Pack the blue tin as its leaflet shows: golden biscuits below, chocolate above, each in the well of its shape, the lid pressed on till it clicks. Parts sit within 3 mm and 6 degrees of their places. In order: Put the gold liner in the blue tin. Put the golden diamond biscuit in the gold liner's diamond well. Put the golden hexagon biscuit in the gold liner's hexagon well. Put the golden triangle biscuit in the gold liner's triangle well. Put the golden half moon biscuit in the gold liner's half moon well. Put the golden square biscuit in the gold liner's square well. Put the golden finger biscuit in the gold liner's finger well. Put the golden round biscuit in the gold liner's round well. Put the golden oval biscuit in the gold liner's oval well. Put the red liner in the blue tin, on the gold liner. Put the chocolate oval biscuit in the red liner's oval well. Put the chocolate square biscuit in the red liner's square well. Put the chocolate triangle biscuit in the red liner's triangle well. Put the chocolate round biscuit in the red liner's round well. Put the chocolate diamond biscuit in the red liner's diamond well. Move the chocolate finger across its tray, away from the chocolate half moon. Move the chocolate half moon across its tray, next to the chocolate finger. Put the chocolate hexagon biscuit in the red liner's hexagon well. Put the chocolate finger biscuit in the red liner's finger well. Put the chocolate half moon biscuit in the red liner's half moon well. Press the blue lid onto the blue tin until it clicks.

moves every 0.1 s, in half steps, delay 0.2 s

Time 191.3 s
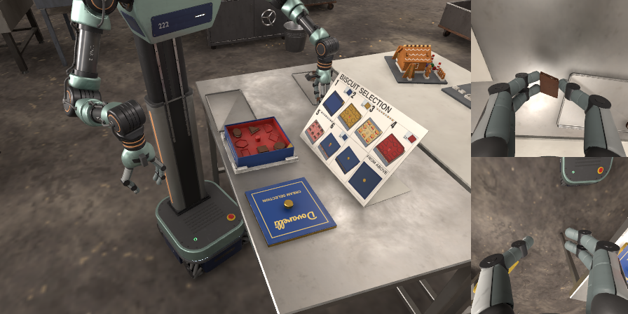C541 R429671415500600500579500561050t500466645i512533646m488533646e374633468 L585693563500600500479500598026t500522645i512478646m488479646e542598620

L436478440498566501500
L434476441500566500500
L435476442500566500500
L435480442500566500500
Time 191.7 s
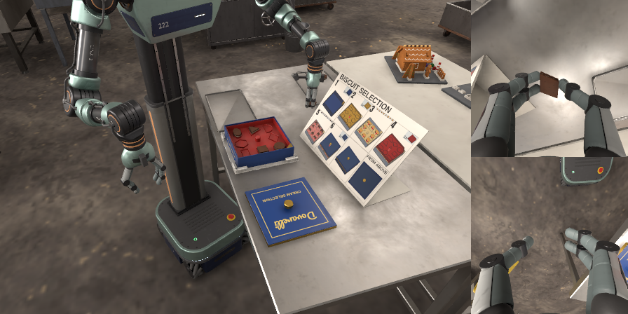C541 R429672415500600500579500561050t500466645i512533646m488533646e374633468 L572689550500600500529500596026t500522645i512478646m488479646e536608617

L435484442500566500500
L437486442500568500500
L436492440500568500500
L437496442500566500500
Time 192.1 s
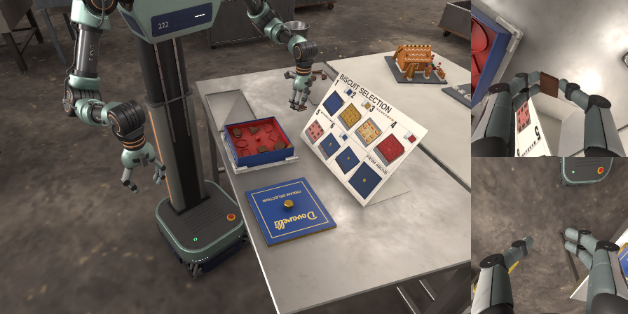C541 R429672415500600500579500561050t500466645i512533646m488533646e374633468 L558685537500600500571500570026t500522645i512478646m488479646e525623609

L436498440500568500500
L439498441500568500500
L441500440500566500500
L444504439500566500500
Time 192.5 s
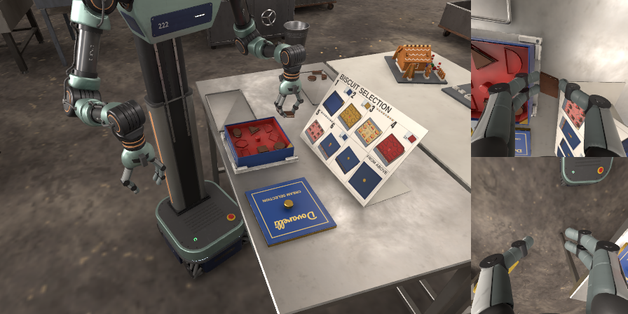C541 R429672415500600500579500561050t500466645i512533646m488533646e374633468 L545684524500600500596500527026t500522645i512478646m488479646e505637592

L453514444500560500500
L461522453499550498500
L479530474499530498500
L492534492
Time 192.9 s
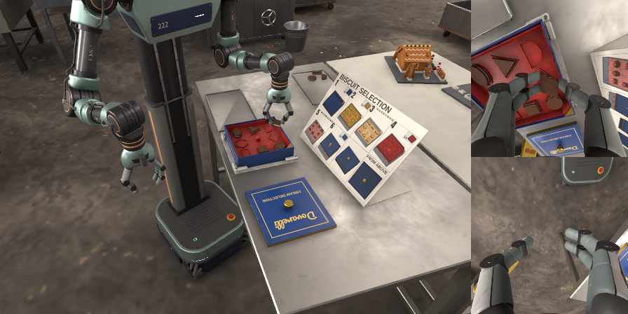C541 R428672414500600500579500561050t500466645i512533646m488533646e374633469 L533685510499600500598501479026t500522645i512478646m488479646e485641571

L499522503
L500508504
hold
hold
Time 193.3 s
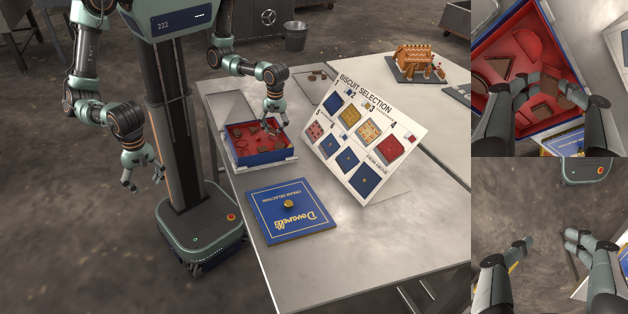C541 R428672415500600500579500561050t500466645i512533646m488533646e373633468 L530691507500600500594500466026t500522645i512478646m488479646e480641567

hold
hold
L502498504
L503498503
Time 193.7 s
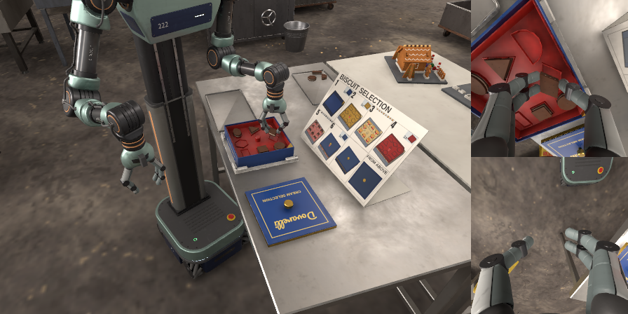C541 R428672414500600500579500561050t500466645i512533646m488533646e374633468 L530691507500600500594500466026t500522645i512478646m488479646e480641568

hold
hold
hold
L502512504
L504524505
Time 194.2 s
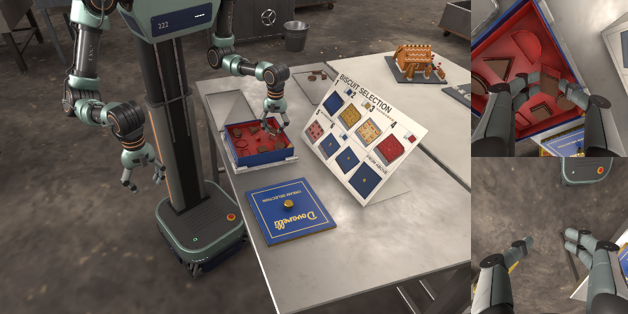C541 R428672415500600500579500561050t500466645i512533646m488533646e374633468 L531691507500600500594500466026t500522645i512478646m488479646e480641568

L502524506
L502518504
L501510502
L501504502t500497499i500503499
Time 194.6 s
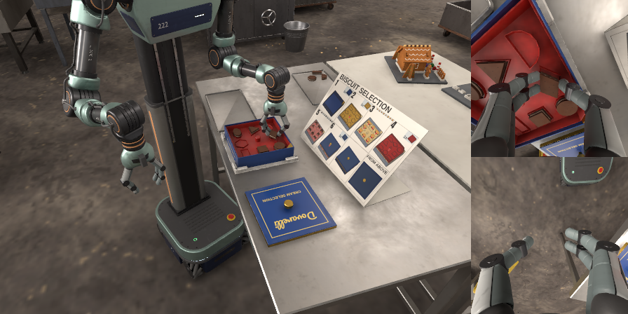C541 R428672415500600500579500561050t500466645i512533646m488533646e374633468 L531695507500600500594500466026t500522645i512478646m488479646e481641569

Lt500499500i500501500m500501500
Lt500501500i500499500m500499500
Lt500502500i500498500m500498500
Lt500503500i500496500m500496500
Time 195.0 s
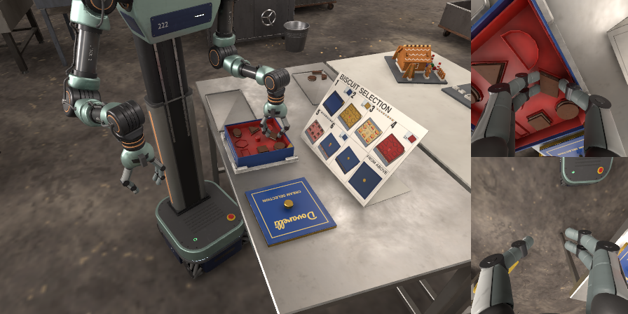C541 R428672415500600500579500561050t500466645i512533646m488533646e374633468 L531697507500600500594500466027t500522645i512478647m488478646e482641569

Lt500503500i500497500
Lm500498500
L501500502t500503500
Lt500505500i500498500m500498500
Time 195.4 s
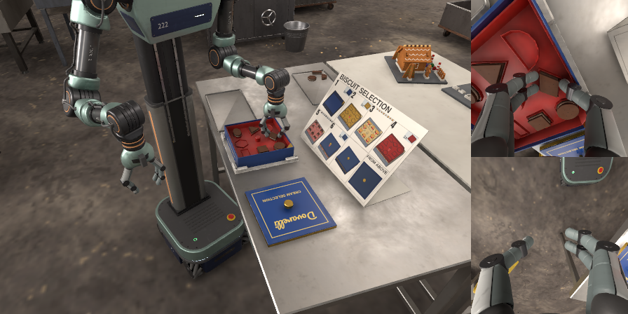C541 R428672415500600500579500561050t500466645i512533646m488533646e374633468 L531697507500600500594500466032t500524645i512474647m488475646e481641569

L498496501t500507501
L498490501t500508501i500498500m500498500
L501472502
L500454504m500499500
L492448523t500501500
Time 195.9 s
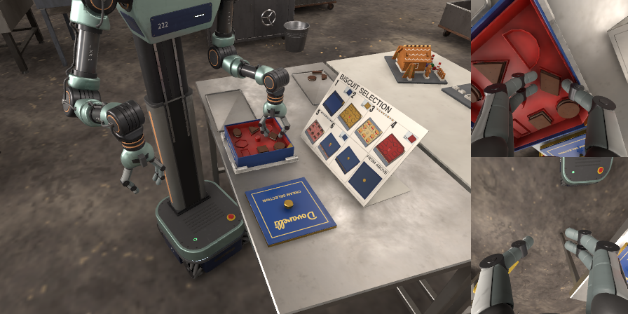C541 R428672415500600500579500561050t500466645i512533646m488533646e374633468 L531696507500600500594500466040t500530645i512473647m488473646e481641569

L485450543t500498500
L487452564
L496452575
L523450566
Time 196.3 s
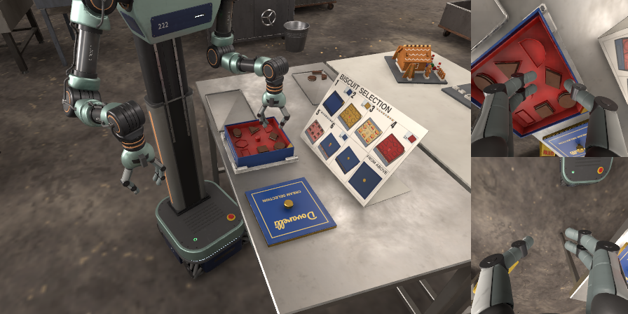C541 R428672414500600500579500561050t500466645i512533646m488533646e374633468 L529686511500600500594500466042t500532645i512472647m488472646e479641572

L548448549t500499500
L563460526501498502500
L563476506
L550488496
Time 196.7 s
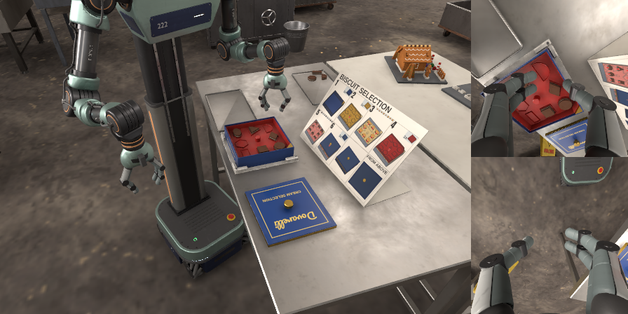C541 R428672415500600500579500561050t500466645i512533646m488533646e374633468 L534675525501600500594499466041t500530645i512472647m488472647e493639589

L533494495
L514496498
hold
hold
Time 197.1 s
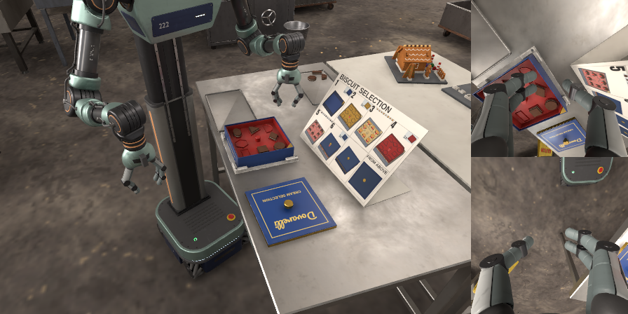C541 R429672415500600500579500561050t500466645i512533646m488533646e374633468 L545672525500600500594500467040t500529645i512472647m488472647e511636593

hold
B500501501
B499502509
B498504524
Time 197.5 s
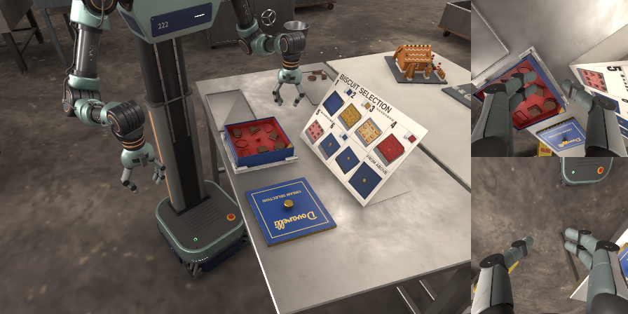C541 R428672415500600500579500561050t500466645i512533646m488533646e373633468 L545672525500600500594500467040t500529645i512472647m488472647e512635593

B497507540
B496510553
B495512562
B495513568
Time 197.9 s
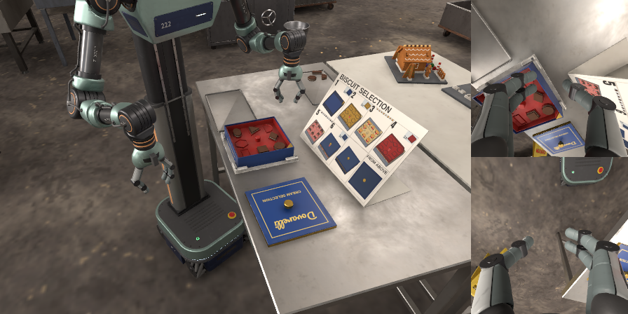C541 R438672416500600500575500566050t500466645i512533646m488533646e380633466 L547672533500600500596500473040t500529645i512472647m488472646e509635600

B495512566
B495511561
B496509553
B497507539
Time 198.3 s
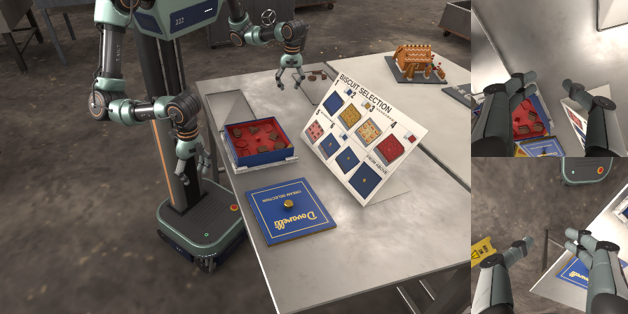C541 R466671425500600500561500580050t500466645i512533646m488533646e399633462 L551672561500600500600500492040t500529645i512472647m488472647e500635619

B498504523
L499498498
L499498498502500499500
hold
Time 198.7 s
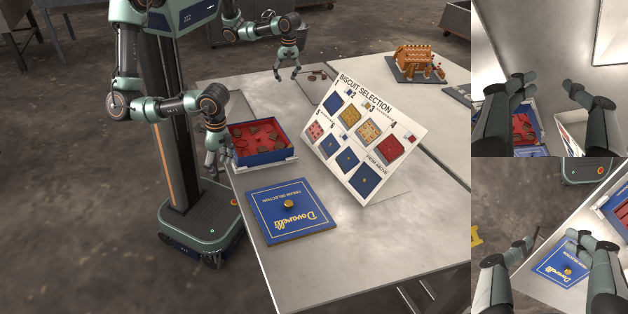C541 R482671433500600500550500586050t500466645i512533646m488533646e411633462 L549672579500600499600500505040t500529645i512472647m488472647e492635629

hold
hold
hold
hold
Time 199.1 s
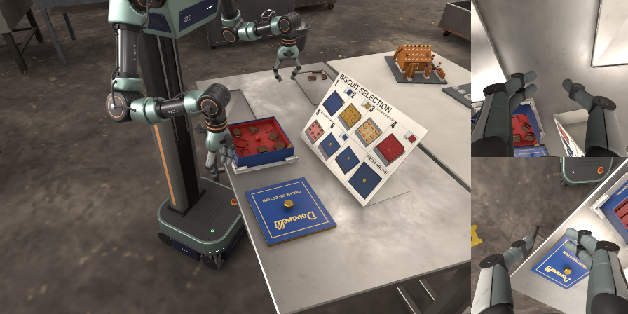C541 R482672432500600500550500586050t500466645i512533646m488533646e411633461 L549672578500600500600500505040t500529645i512472647m488472646e492636629

hold
hold
R498502501 L498502501
R498514501e500516500 L498514501e500516500
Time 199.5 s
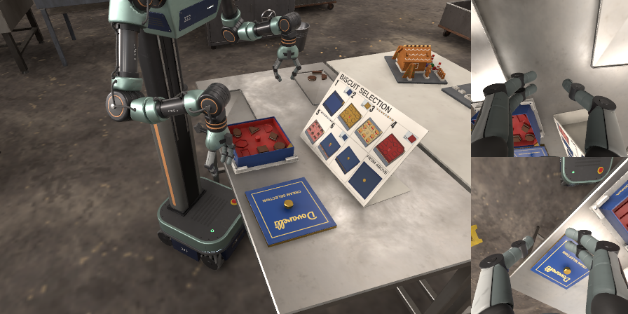C541 R482671432500600500550500586050t500466645i512533646m488533646e411633461 L549672578500600500600500505040t500529645i512472647m488472647e492636629

R499532503e500534500 L499532503e500534500
R499542503e501544502 L499544503e499544498
R498546501e501544502 L498546501e498544496
R498540501e500542500 L498540501e499542498
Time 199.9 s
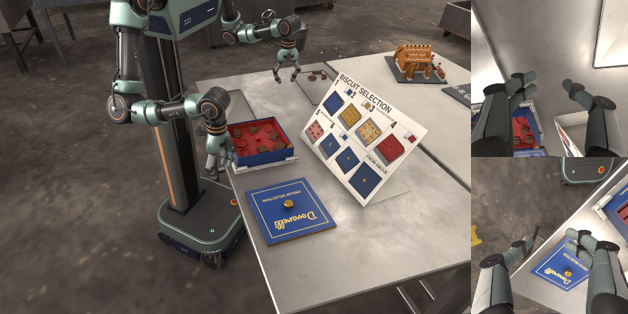C541 R482675432500600500550500586050t500466645i512533646m488533646e411636462 L549676578500600500600500505040t500529645i512472647m488472647e492639629

R498526501e500536496 L498526501e504536500
R498508501
R498500501 L498500501
hold
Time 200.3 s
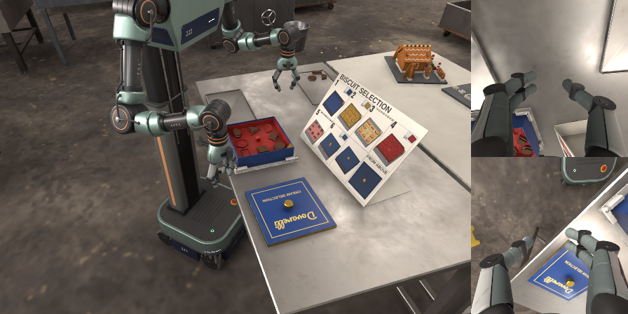C541 R482684432500600500550500586050t500466645i512533646m488533646e411645462 L549684578500600500600500505040t500529645i512472647m488472646e492648629

hold
hold
L509504516500484500500
L519508531500466500500
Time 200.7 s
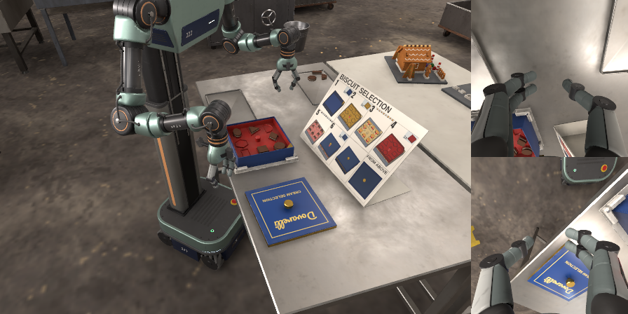C541 R482684432500600500550500586050t500466645i512533646m488533646e411646461 L549685578500600500600500505040t500529645i512472647m488472647e492648628

L528512547500452500500
L534514555500440500500t500504500i500496500m500496500
L537510558500436500500t500510500i500490500m500490500
L537506558499434498500t500509500
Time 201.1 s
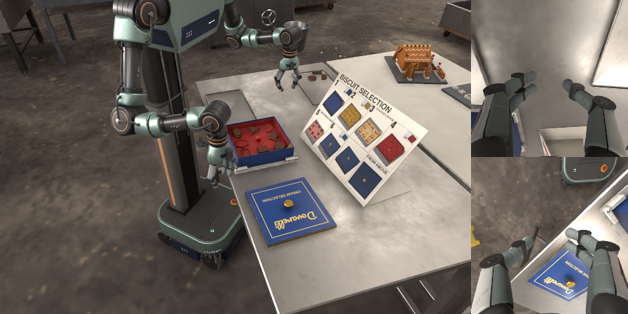C541 R482684432500600500550500586050t500466645i512533646m488533646e411646461 L553686584500600501596500527040t500529645i512472647m488472647e497643638

L537504558499434498500
L537504558500434500500
L537504558500434500500
L538502560499432498500
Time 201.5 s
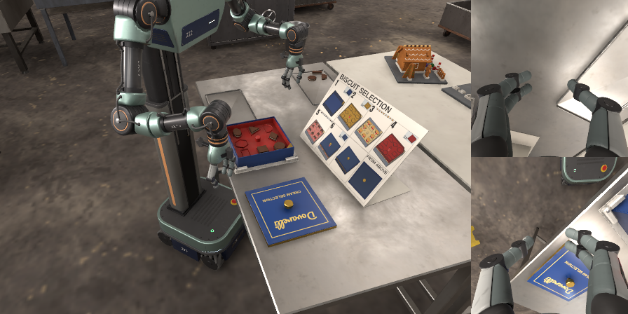C541 R482684432500600500550500586050t500466645i512533646m488533646e411646461 L562689597500600501572500569058t500538645i512463647m488463647e506629653

L536502556499434498500
L536504556500436500500
L537504558500434500500
L535504559499434498500
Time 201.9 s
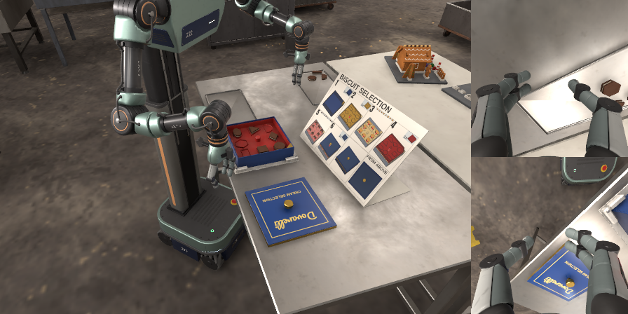C541 R482684432500600500550500586050t500466645i512533646m488533646e411646461 L570690609500600500530500596059t500539645i512462647m488462646e513615661

L535504559499434498500
L536502556500436500500
L536502556500436500500
L536502556500436500500
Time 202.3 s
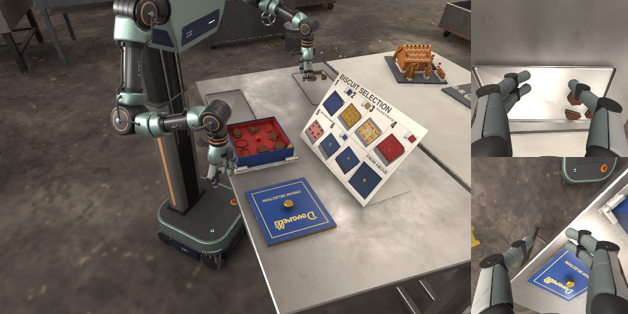C541 R482684432500600500550500586050t500466645i512533646m488533646e411646461 L579691622500600500479500598059t500539645i512462647m488462646e517607665

L536502556500436500500
L536504556502434499500
L534504555502436499500
L534502557499434498500
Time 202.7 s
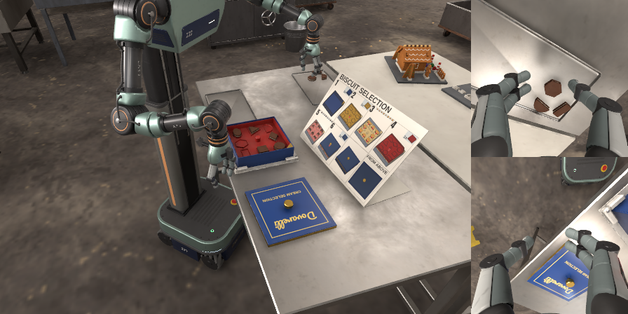C541 R482684432500600500550500586050t500466645i512533646m488533646e411646461 L588692635499600500435500576059t500539645i512462647m488462646e519606664

L537502558501434497500
L536504555502438499500
L532506552500442500500
L527508545500448500500
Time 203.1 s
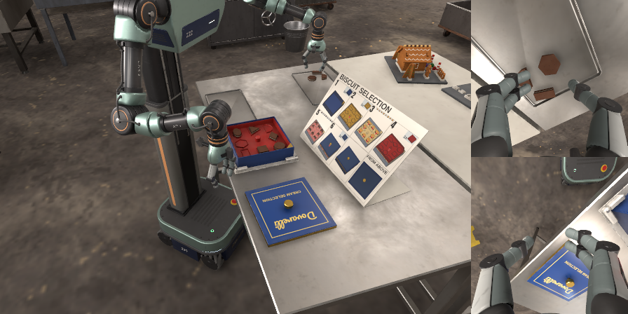C541 R482684432500600500550500586050t500466645i512533646m488533646e411646461 L596693647500600500407500536059t500539645i512462647m488462646e521610660

L520512533502462499500
L513512521502476499500
L504508509502488499500
hold
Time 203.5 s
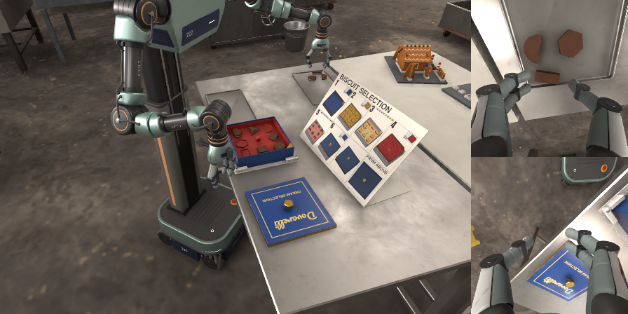C541 R483684432500600500550500586050t500466645i512533646m488533646e411646462 L603696657500600499400500498059t500539645i512462647m488462646e526615653

hold
hold
hold
hold
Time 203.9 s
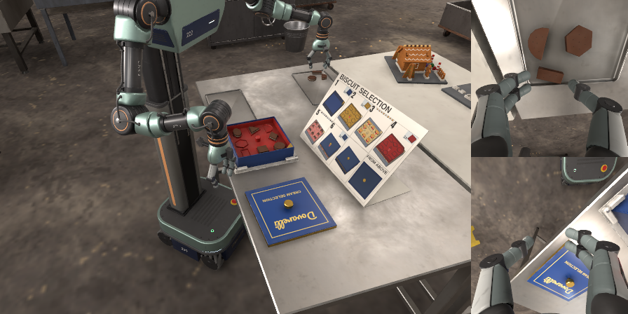C541 R482684432500600500550500586050t500466645i512533646m488533646e411646462 L603697658500600500400500493059t500539645i512462647m488462646e527616652

L497496497
hold
hold
hold
L495514498
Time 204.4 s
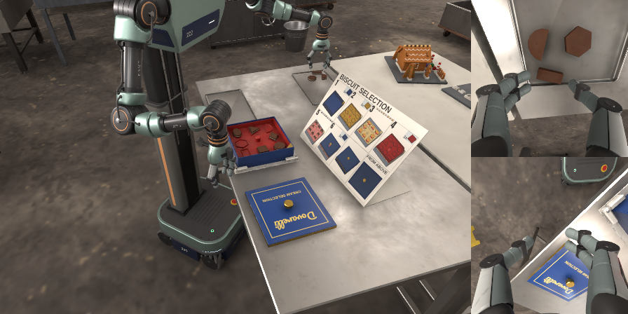C541 R482684432500600500550500586050t500466645i512533646m488533646e411646462 L603697658500600500400500493059t500539645i512462647m488462646e527616652

L494530496
L496532495499502498500
L497524499
L497516499
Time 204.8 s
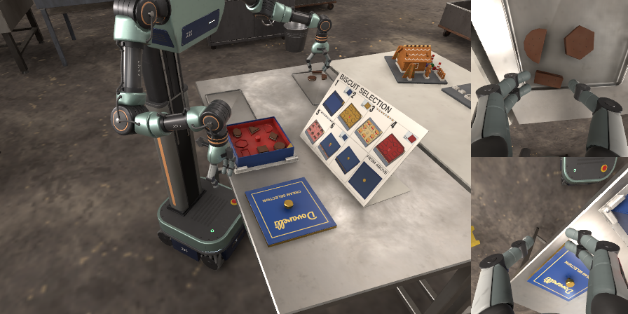C541 R482684432500600500550500586050t500466645i512533646m488533646e411646462 L603701657500600500400500493059t500539645i512462647m488462646e527618650

L497508499
hold
hold
Lt500496500i500504500m500504500
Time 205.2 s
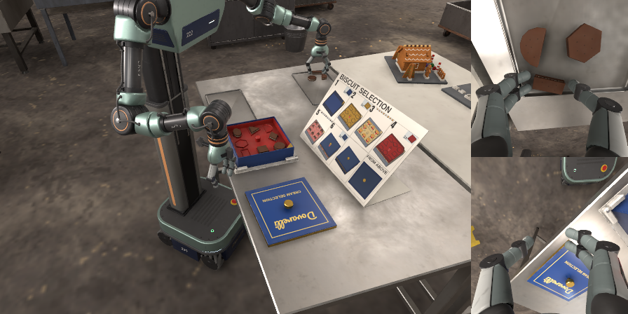C541 R482684432500600500550500586050t500466645i512533646m488533646e411646462 L603705657500600500400500494059t500539645i512462647m488462646e528620648

Lt500488500i500512500m500512500
Lt500497500i500503500m500502500
Lt500495499i500504499m500504499
Lt500496499i500501499
Lt500494499i500504499m500506499
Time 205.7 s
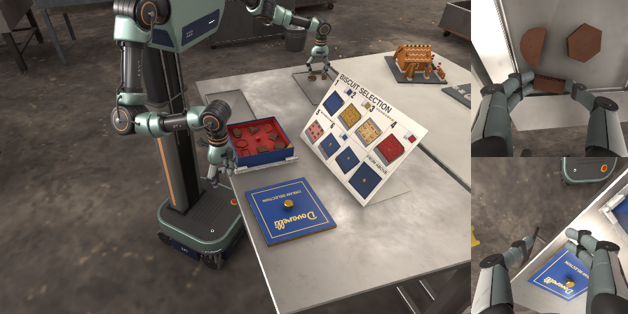C541 R482684432500600500550500586050t500466645i512533646m488533646e411646462 L603705657501600500400500494048t500533646i512469647m488467647e528620648

hold
L497494499
L497486499
L496466495
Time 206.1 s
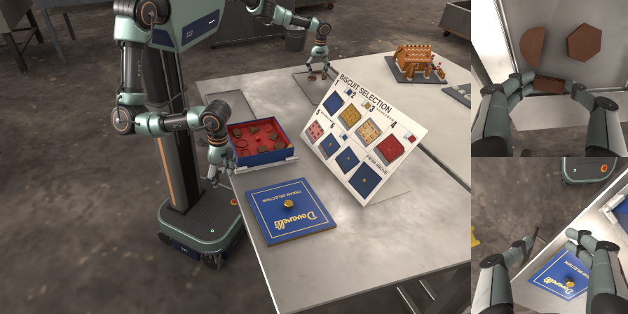C541 R482684432500600500550500586050t500466645i512533646m488533646e411646462 L603705657500600500400500494047t500533645i512470646m488467646e528620648

L494450485500504500500
L484456455500516500500
L473470420500526500500
L467484399500532500500
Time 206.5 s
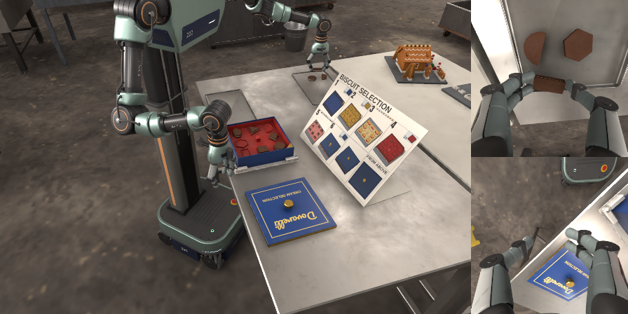C541 R483684432500600500550500586050t500466645i512533646m488533646e411646462 L602699656500600500400500495047t500533645i512470646m488467646e526617652

L465492395500534500500
L465498393498534501500
L467500395499534503500
L468504403500532500500
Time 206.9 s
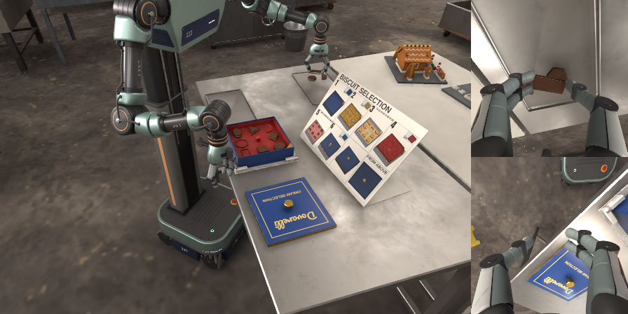C541 R482684432500600500550500586050t500466645i512533646m488533646e411646462 L596695636501600501402501517047t500533645i512470646m488467646e521617655

L473508418500526500500
L481516443498518501500
L488518466498512501500
L494512485
